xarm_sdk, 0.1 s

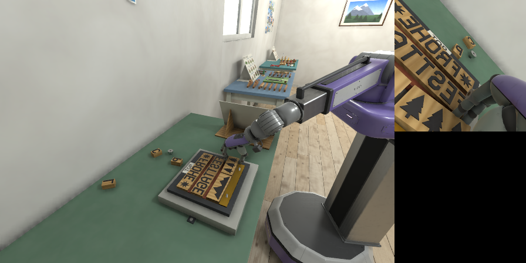R 624 257 67, -1 -13 -99, 94 -34 3, 40, tips 15 16 122, 23 72 123, 6 71 123, -8 28 66, -17 31 57. Base. Camera 686 889 536, 11 -87 -48, -99 -12 -1
arm.set_servo_cartesian([624.1, 256.7, 66.6, 178.0, 7.1, 69.9])
arm.set_gripper_position(367)
arm.move_thumb(14.9, 16.1, 122.0)
arm.move_index(23.3, 71.7, 122.8)
arm.move_middle(6.2, 70.9, 123.1)
arm.move_ring(-8.0, 27.7, 66.1)
arm.move_little(-16.8, 30.9, 57.0)
base.move(0.0, 0.0, 0.0)

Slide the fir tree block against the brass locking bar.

arm.set_servo_cartesian([624.7, 258.4, 67.7, 178.3, 4.2, 69.9])
arm.set_gripper_position(230)
arm.move_thumb(16.8, 35.2, 117.9)
arm.move_index(22.5, 67.6, 122.0)
arm.move_middle(5.6, 58.3, 118.8)
arm.move_ring(-8.1, 28.2, 64.7)
arm.move_little(-16.4, 30.7, 57.8)
base.move(-0.1, -0.2, 0.0)
